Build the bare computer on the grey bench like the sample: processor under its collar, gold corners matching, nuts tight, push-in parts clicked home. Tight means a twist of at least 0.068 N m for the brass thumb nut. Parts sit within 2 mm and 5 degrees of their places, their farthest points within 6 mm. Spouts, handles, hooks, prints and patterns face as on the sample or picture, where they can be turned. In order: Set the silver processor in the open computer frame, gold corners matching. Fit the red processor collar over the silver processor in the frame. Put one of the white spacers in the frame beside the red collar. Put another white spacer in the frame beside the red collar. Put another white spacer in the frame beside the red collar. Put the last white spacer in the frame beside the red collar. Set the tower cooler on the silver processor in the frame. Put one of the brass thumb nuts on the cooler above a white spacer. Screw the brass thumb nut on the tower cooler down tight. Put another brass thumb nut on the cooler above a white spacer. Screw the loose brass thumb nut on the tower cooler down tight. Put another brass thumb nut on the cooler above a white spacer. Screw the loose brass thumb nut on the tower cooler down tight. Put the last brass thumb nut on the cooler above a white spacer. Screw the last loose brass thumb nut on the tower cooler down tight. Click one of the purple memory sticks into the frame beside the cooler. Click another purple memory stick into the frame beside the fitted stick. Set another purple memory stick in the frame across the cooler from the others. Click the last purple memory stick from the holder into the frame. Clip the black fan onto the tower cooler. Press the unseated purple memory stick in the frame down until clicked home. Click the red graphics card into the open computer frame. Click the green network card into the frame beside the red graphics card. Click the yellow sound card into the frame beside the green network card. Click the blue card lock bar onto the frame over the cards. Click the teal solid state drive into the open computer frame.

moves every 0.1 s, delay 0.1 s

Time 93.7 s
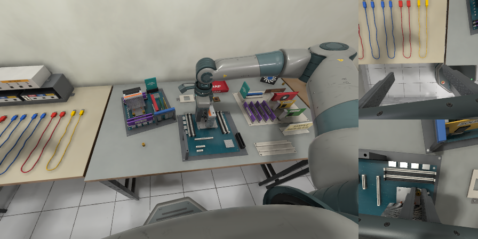C552 R524634356500600500492500600016e607552342 L361567297500600500597500523128e346502214 E488552

R501499506
R487500504
R481500498
R484499493
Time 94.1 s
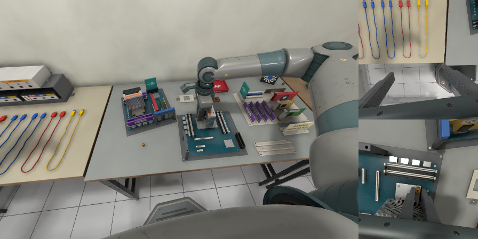C552 R523634357500600500490500600017e605552344 L361567297500600500597500523128e345502214 E488552

R498499492
R514499493
R521499499
R518499506
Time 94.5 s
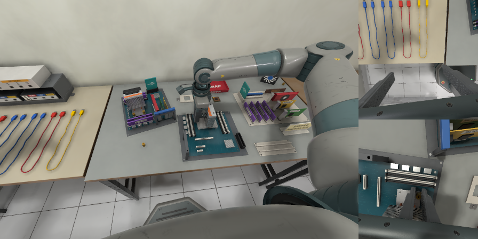C552 R523634356500600501490499600017e607552342 L361568297500600500597500523128e346502213 E488552

R504500507
R487499506
R481500499
R486499493
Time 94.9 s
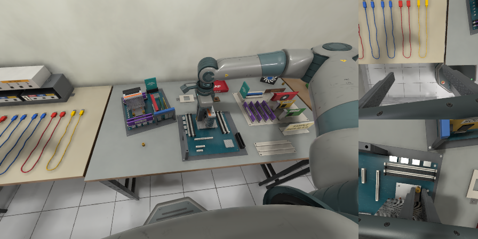C552 R524634357500600500491500600017e605553344 L361567297500600500597500523128e345502214 E488552

R496499493501496501500
R505499496500488501500
R509499500500473500500e507497497
R507499502500454500500e502495499
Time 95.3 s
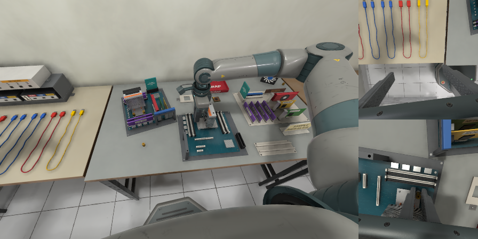C552 R522634356500600500483500599016e606553343 L361567297500600500597500523128e346502214 E488552

R504499502500451500500e500495500
R502500501500465500500
hold
hold
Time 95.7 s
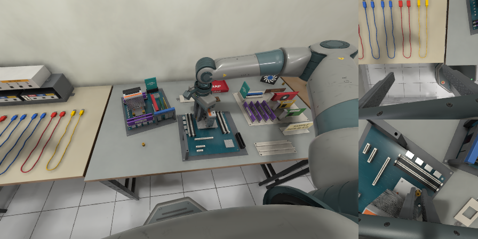C552 R523634357500600500442500581016e606551343 L361567297500600500597500523128e346502214 E488552

R501499499500498500484
hold
hold
hold
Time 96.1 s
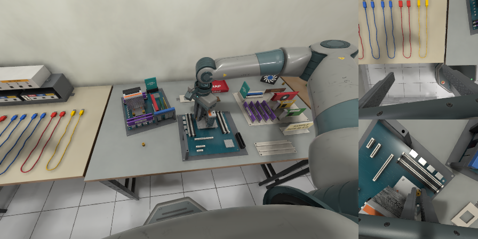C552 R523634356500600500439500579012e606551343 L361567297500600500597500523128e346502214 E488552

R500499499500512500500
R500499499500535500500
R500499499500556500500
R501499500500568500500e500504500
R501499500500560500500
